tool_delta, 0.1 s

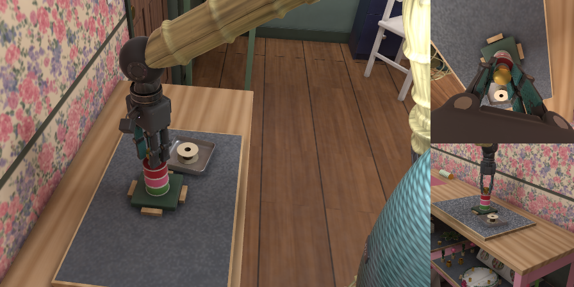R -127 575 624, 0 100 -1, -73 0 69, 31. Camera 730, 2 66 75, 100 -2 0

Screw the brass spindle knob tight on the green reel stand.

R499499500500500499524
